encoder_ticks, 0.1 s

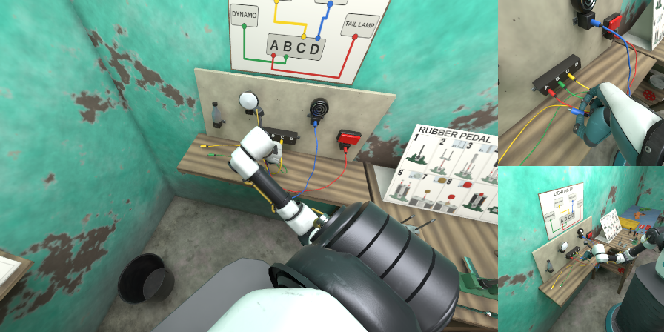R joints 5 25 120 -11 -109 129, 412 -432 124, 61 -7 -79, -42 -87 -25, 0, tips 18 35 106, 20 56 108, 7 45 62, -10 43 56, -22 42 51. Torso joints 342. Base. Head -41 48. Camera 69 -55 639, 48 -43 -76, -65 -76 2
2105,2335,3416,1920,812,3515,0,18,35,106,20,56,108,7,45,62,-10,43,56,-22,42,51,342,0,0,2048,1586,2595

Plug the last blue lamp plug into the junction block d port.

2043,2498,3423,2129,775,3735,0,19,44,101,21,46,103,7,45,63,-10,43,56,-21,42,51,342,0,0,2048,1586,2595
